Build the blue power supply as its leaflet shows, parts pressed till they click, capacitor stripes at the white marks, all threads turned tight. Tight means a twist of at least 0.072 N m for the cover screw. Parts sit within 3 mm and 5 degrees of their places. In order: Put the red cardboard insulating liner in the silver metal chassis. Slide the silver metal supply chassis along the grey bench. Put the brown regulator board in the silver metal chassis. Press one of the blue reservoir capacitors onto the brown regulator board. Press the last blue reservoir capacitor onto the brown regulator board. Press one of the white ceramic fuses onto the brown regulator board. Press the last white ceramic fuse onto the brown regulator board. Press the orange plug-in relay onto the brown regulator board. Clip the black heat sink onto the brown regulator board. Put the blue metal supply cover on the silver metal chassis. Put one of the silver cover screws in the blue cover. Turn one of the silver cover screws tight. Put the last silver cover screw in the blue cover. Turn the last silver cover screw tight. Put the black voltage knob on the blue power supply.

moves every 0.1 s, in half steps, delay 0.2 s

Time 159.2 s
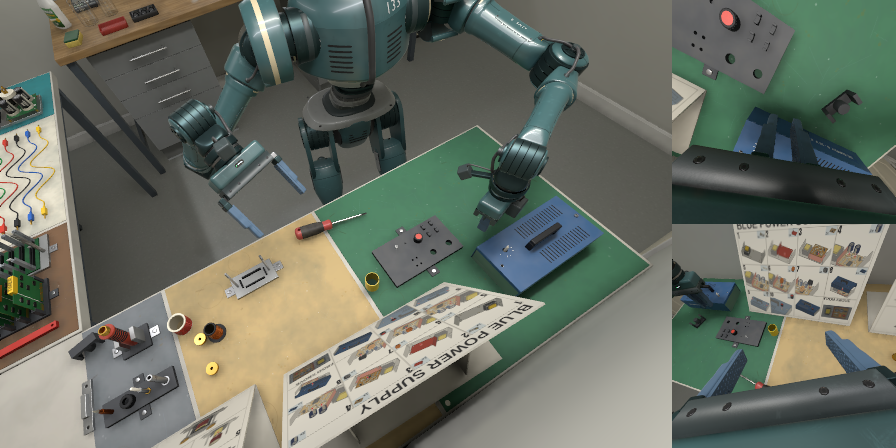C559 R464623332561564453439500421110e401647394 L571667345501600500571499570019e610613409

L382520490500482500500
L382520490500484500500
L382520490500484500500
L392522490498484500500
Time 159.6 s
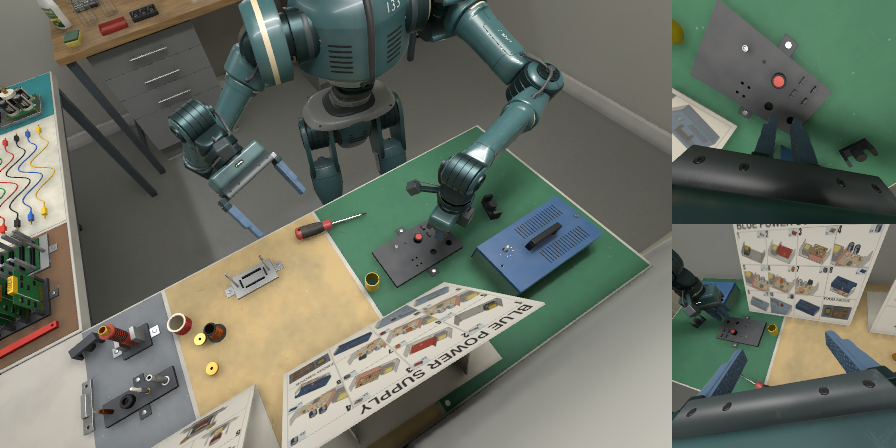C559 R464623332560564453439500421110e401647394 L544672343501600501561499579019e596617399

L408526492498486500500
L440522494500492500500
L472512498
hold
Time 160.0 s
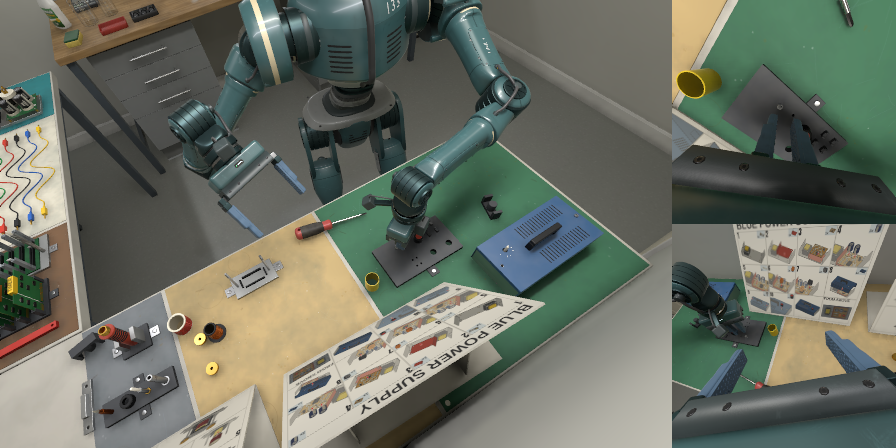C559 R463623332561564453439500421110e401647394 L522677341502600500552499585019e579619392

hold
hold
L500506500498500502500e504510504
L500514500498500504500e504516506
